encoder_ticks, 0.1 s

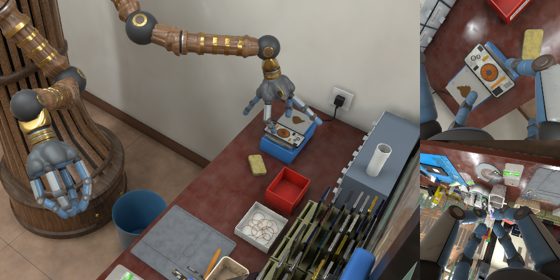R joints -40 34 75 122 -11 -81 -99, 727 -476 996, 73 -27 -63, 54 78 30, 25, tips 0 -23 179, 22 0 179, 0 22 179, -22 0 179. L joints -27 65 73 63 -48 -73 57, 947 278 889, 38 0 -93, 0 -100 0, 87, tips 0 53 179, 146 0 158, 0 -53 179, -146 0 157. Torso joints 359. Camera 1329 -858 1922, -36 61 -71, 82 57 8
1596,2435,2906,3437,1919,1127,922,25,0,-23,179,22,0,179,0,22,179,-22,0,179,1744,2786,2877,2761,1499,1214,2698,87,0,53,179,146,0,158,0,-53,179,-146,0,157,359

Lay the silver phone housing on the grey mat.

1602,2441,2898,3440,1913,1119,919,25,0,-23,179,23,0,179,0,22,179,-23,0,179,1746,2785,2875,2759,1501,1214,2700,86,0,53,179,146,0,158,0,-53,179,-146,0,157,352
